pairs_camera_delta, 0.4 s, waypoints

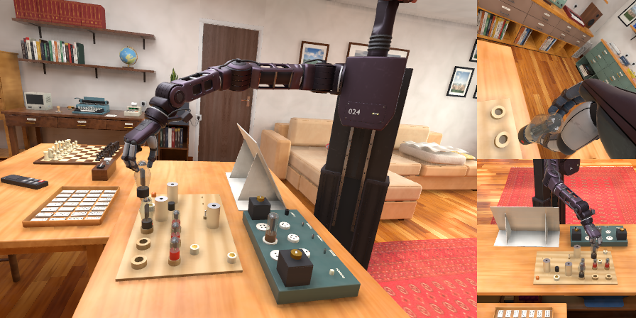R -247 17 660, -8 96 28, -63 17 -76, 26, tips 12 18 104, 20 56 105, 5 57 106, -8 36 47, -18 35 43. Base. Camera 1259, 8 -96 -28

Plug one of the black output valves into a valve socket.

position x=+137 y=+43 z=-12 rotation rx=-1.0 ry=+9.5 rz=+3.4 grip=-15 thumb thumb_x=+3 thumb_y=+19 thumb_z=-5 index index_x=-1 index_y=-8 index_z=-3 middle middle_x=+0 middle_y=-10 middle_z=-4 ring ring_x=+0 ring_y=+0 ring_z=+0 little little_x=+0 little_y=+0 little_z=+0 | base forward=+0 left=+0 turn_left=+0.0
